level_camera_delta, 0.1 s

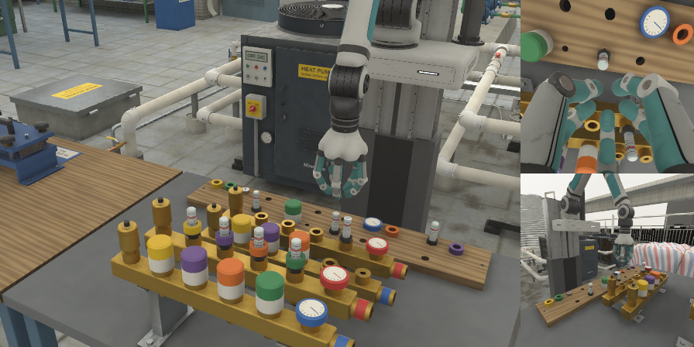R 180 563 1027, 0 100 0, 29 0 -96, 27, tips 0 -21 146, 21 -7 147, 13 17 146, -12 17 147, -20 -7 146. Base. Camera 712, 0 45 89, 100 0 0

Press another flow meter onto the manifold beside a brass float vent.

R500524515500496500501t500500500i500500500m501500500r500500499l500500500 B500500500
